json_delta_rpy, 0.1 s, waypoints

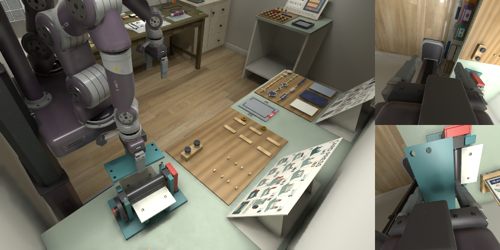R 92 -314 1041, -1 0 -100, -16 -99 0, 82. L 412 -42 1148, 0 0 -100, 0 -100 0, 94. Base. Camera -142 -769 1679, 53 49 -69, 71 -70 5

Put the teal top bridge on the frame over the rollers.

{"right": {"position": {"x": -6.5, "y": -63.7, "z": -5.0}, "rotation": {"roll": 0.1, "pitch": 0.0, "yaw": -0.3}, "grip": 0.76}, "left": {"position": {"x": 0.8, "y": -0.1, "z": -0.3}, "rotation": {"roll": -0.1, "pitch": 0.0, "yaw": 0.0}}, "base": {"forward": -0.2, "left": 0.0, "turn_left": 0.0}}
